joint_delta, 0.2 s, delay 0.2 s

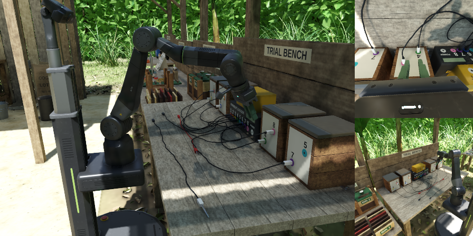R joints 27 32 63 15 63 -36, 610 -290 174, 43 4 -90, -9 100 0, 23. Torso joints 325. Base. Camera 151 -1291 512, 15 94 -30, 99 -17 -3

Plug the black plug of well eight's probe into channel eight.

R430405651535466402500 B500500500
